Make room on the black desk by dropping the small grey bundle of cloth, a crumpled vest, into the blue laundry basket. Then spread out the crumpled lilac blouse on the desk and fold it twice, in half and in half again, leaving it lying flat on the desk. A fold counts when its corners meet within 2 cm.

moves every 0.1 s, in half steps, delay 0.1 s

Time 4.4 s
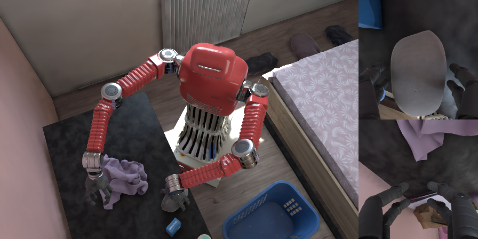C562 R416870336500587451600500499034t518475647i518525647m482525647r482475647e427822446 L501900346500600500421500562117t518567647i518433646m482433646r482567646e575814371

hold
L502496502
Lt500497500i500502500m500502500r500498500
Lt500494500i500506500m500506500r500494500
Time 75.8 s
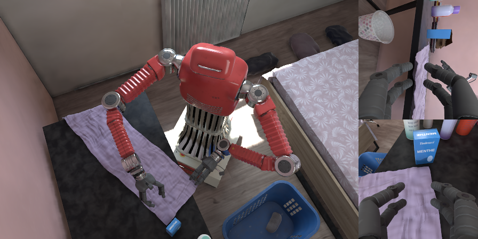C562 R482888339546573449426500433048t519468647i518532647m482532647r482468647e429847445 L526903369432524431483403483021t518518646i518482646m482482646r482518646e632854374

R534504469
R520502483e516498486
R509498493
hold
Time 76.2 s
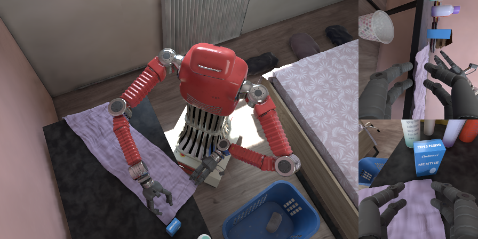C562 R489890332547571448425500433048t519468647i518532647m482532647r482468647e433848441 L526903369432524431483403483021t518518646i518482646m482482646r482518646e632854374

hold
hold
hold
R504502498498500498500 L500496500t500499500i500502500m500501500r500499500
R509506491 L498496498t500496500i500505500m500505500r500496500
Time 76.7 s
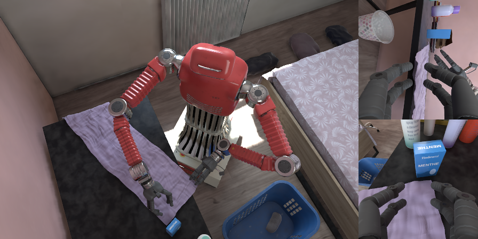C562 R489890332547571448425500433048t519468647i518532647m482532647r482468647e434848441 L526903369432524431483403483020t518518646i518482647m482482646r482518646e632854374

R514514484498500498500 L498498496
R521520477498498498500 L496500497t500496500i500505500m500505500r500496500
R521526475496498497500 L496500499t500496500i500505500m500505500r500496500
R521528475 L498502500t500496500i500505500m500505500r500496500
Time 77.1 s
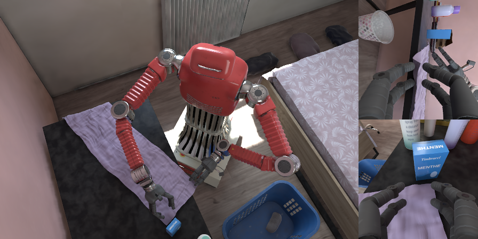C562 R492893329548570447426500433048t519468647i518532647m482532647r482468647e437850438 L526903368432524431483403483012t518514646i518486647m482486647r482515646e632854374

R516526482498500498500 L500504502t500496500i500505500m500505500r500496500
R511520489 L502504502t500496500i500505500m500505500r500496500
R505514495 L502504504t500496500i500505500m500505500r500496500
R504508499 L502504504t500496500i500505500m500505500r500496500
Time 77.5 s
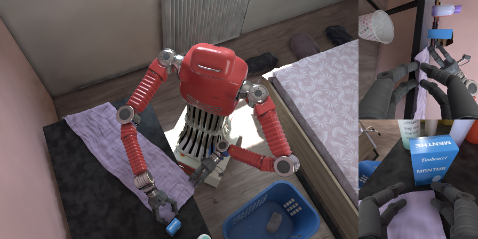C562 R495900324550568446426500432048t519468647i518532647m482532647r482468647e443855435 L525904368432524431483403483001t518509646i518492647m482492647r482510646e631855374

L502504502t500495500i500506500m500505500r500495500
L500502500t500494499i500507499m500507499
L500500500t500493499r500493499
L500500502t500498498i500504498r500492498
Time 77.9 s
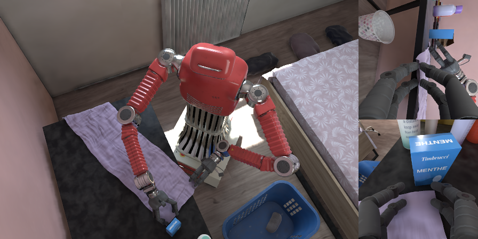C562 R495900324550568446426500433048t519468647i518532647m482532646r482468646e444855435 L526905368432524431483403483000t519508648i518493649m482493648r482509648e631856374

Lt500491496i500514494m500512494r500488495
Lt500481490i500528485m500527485r500474486
Lt500472484i500538474m500538474r500463475
Rr500499501 Lt500470482i500541471m500540471r500461473
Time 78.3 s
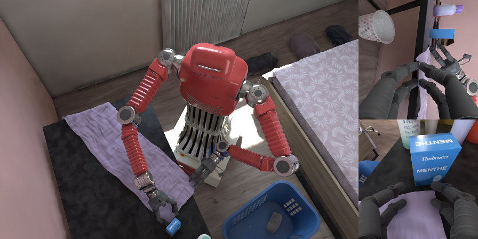C562 R495900324550568446426500433048t519468647i518532647m482532646r482468646e444855435 L526906368432524431483403483000t519508648i518494648m482494648r482508648e631856374

Rm500500501
Lt499473483i500537473
Lm500539472
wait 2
Rm500501500
hold
